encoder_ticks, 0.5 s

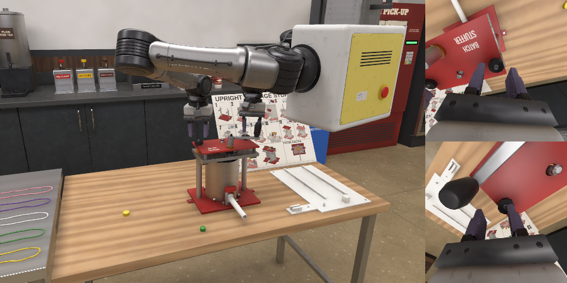R joints 99 5 -114 118 92 -58 155, 316 67 270, -11 11 -99, 72 70 -1, 43. L joints 106 60 -126 131 82 -68 25, 376 269 277, 0 -1 -100, 71 70 -1, 42. Torso joints 431. Base. Camera -561 890 631, 76 -56 -33, -59 -81 1
3175,2107,756,3387,3096,1393,3810,43,3259,2728,620,3544,2983,1269,2333,42,431,0,0,2048

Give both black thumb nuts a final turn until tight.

3174,2078,767,3344,3111,1378,3796,43,3260,2728,620,3544,2984,1269,2334,43,431,0,0,2048
